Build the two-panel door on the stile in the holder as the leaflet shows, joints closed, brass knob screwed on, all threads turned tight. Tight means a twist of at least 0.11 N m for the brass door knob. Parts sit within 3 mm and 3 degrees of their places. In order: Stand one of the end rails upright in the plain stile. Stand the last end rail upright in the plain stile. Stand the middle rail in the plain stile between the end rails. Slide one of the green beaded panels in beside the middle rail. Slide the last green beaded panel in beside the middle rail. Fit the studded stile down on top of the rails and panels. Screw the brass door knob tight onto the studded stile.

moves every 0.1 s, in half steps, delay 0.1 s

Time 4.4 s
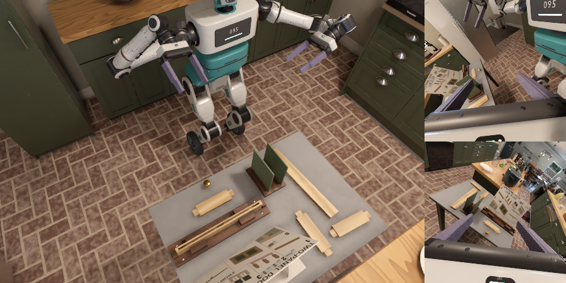C556 R478685435548553430439463430128e392702486 L585707489421550465478531593128e635716574

hold
R500494500 L500494500
R500482500e500482500 L500482500e500482500
R500472500e501474498 L500472500e500470500
R500472500e503476497 L500472500e501470502
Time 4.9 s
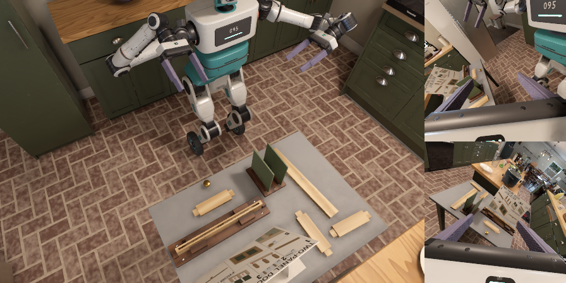C556 R478682435548553430439463430128e392700486 L585704488421550465478531593128e635715574

R500486500 L500486500e501482502
Le500494500
hold
hold
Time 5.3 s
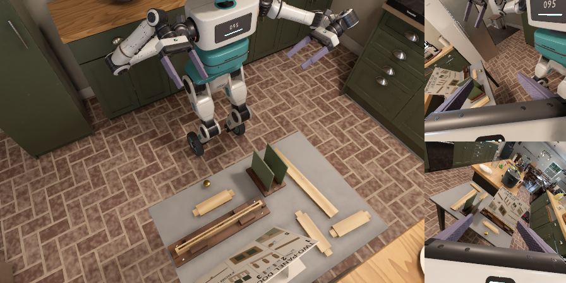C556 R478680435548553430439463430128e393697485 L585702489421550465478531593128e635710574

hold
B501500498
B506500492
B514500482
B522499471
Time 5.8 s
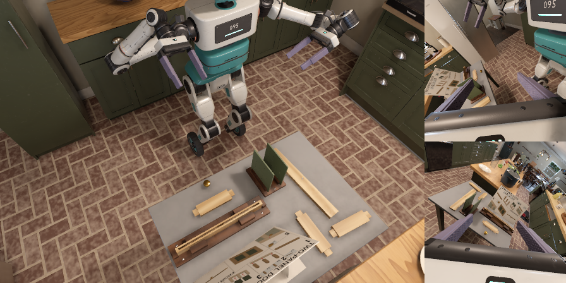C556 R477679434547553429438463431128e392696486 L584702486420550466480531593128e636710572

R499502496 L501502496 B530499461
B537499452
B543498444
L499502498 B548497436
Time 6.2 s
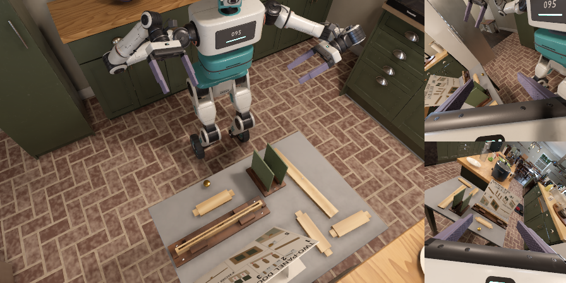C556 R466679426538553424430463439128e389697487 L579702464417550476492531595128e641710546

R498500499 B552496430
L498500499 B555496426
L498500499 B557496423
B559496422
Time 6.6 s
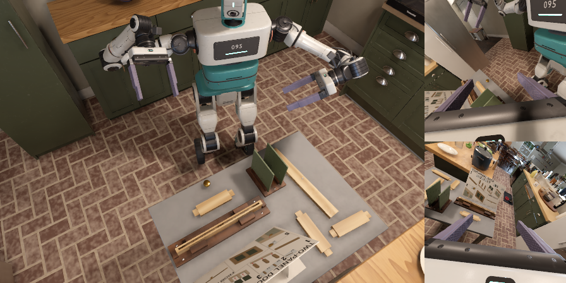C556 R445679416520553418418463456128e383697492 L564702428414550495512531594128e642711497

R498502501 B559496422
B558496423
B555496425
B552496430
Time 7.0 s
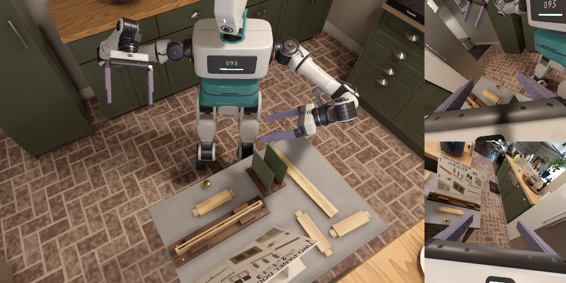C556 R420679410500553415410463476128e378698498 L538702394415550516534531589128e630711443

B548497436
B543498443
B537498451
R502498501 L502498501 B530499461
